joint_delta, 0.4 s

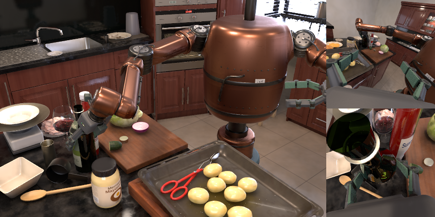R joints 77 53 -78 48 68 -105 -51, 644 -616 125, -31 -51 -80, -86 52 0, 102. L joints 43 52 -12 104 134 -72 132, 530 96 311, -15 -98 -16, -99 15 3, 138. Torso joints 459. Camera 1575 -157 766, -88 -15 -46, -16 99 -1

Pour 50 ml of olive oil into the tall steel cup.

R500497499494500501498460
